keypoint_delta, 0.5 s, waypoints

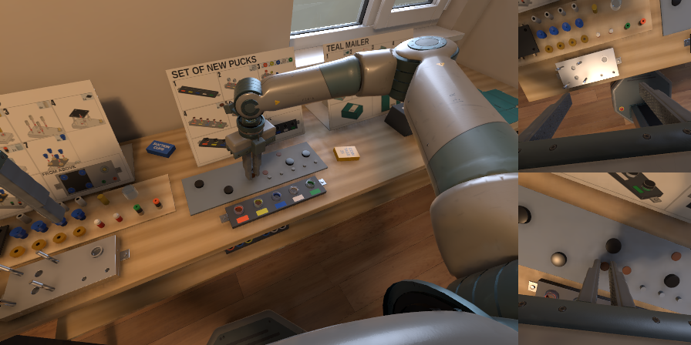R -20 527 447, 0 100 0, 83 0 56, 17. L -380 300 154, 0 100 0, 96 0 30, 128. Camera 1314, 0 76 65, 100 0 0

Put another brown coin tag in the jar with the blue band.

R558471437503501504495501498 L500500500501499500501499500
